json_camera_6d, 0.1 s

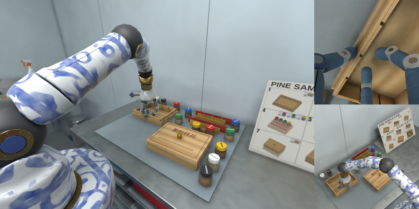R -48 53 858, 5 92 40, 63 -34 70, 31, tips 0 -25 147, 20 11 146, -20 11 146. Base. Camera 1282, -5 -92 -39
{"arm": {"position": [-0.048, 0.053, 0.858], "rotation": [-0.776, -0.215, 0.592, 0.628, -0.340, 0.700], "gripper": 0.031, "thumb": [0.000, -0.025, 0.147], "index": [0.020, 0.011, 0.146], "middle": [-0.020, 0.011, 0.146]}, "base": [0.000, 0.000, 0.000]}

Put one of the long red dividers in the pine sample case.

{"arm": {"position": [-0.049, 0.053, 0.856], "rotation": [-0.776, -0.216, 0.592, 0.628, -0.341, 0.699], "gripper": 0.026, "thumb": [0.000, -0.023, 0.146], "index": [0.017, 0.010, 0.146], "middle": [-0.017, 0.010, 0.146]}, "base": [0.000, 0.000, 0.000]}
